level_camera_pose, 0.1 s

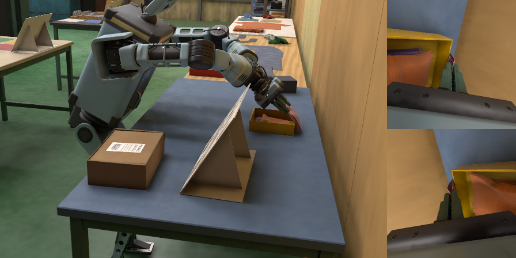R 413 567 1825, 77 62 -18, -60 79 13, 3. L 436 569 1920, 76 62 -19, 61 -78 -13, 4. Base. Camera 662, 1 34 94, 100 -3 0
R603642706577562482440579513003 L609642730576562481561422487004 B500500500

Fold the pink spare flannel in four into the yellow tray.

R602642706576563482439578513000 L608643730575563482562423486004
